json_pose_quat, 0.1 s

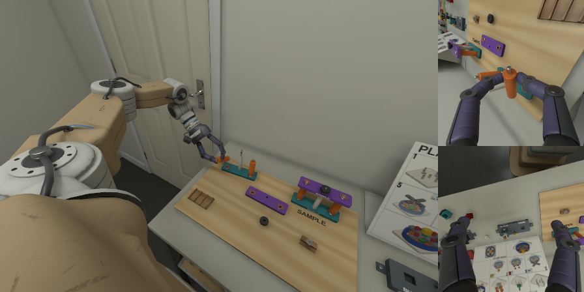R 337 -230 308, 0 0 -100, 0 100 0, 126, tips 0 -74 146, 0 74 147. L 399 427 101, 16 -72 -67, -46 55 -70, 14, tips 0 14 145, 0 -17 146. Base. Head 48 39. Camera 81 66 549, 52 58 -63, 75 -67 0
{"right": {"position": [0.337, -0.230, 0.308], "rotation": [0.001, 0.000, -1.000, 0.000], "gripper": 0.126, "thumb": [0.000, -0.074, 0.146], "index": [0.000, 0.074, 0.147]}, "left": {"position": [0.399, 0.427, 0.101], "rotation": [0.023, 0.252, -0.879, 0.404], "gripper": 0.014, "thumb": [0.000, 0.014, 0.145], "index": [0.000, -0.017, 0.146]}, "base": [0.000, 0.000, 0.000], "head": [0.841, 0.673]}

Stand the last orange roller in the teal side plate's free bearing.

{"left": {"position": [0.410, 0.429, 0.104], "rotation": [0.072, 0.380, -0.815, 0.432], "gripper": 0.000, "thumb": [0.000, -0.017, 0.125], "index": [0.000, 0.030, 0.113]}}
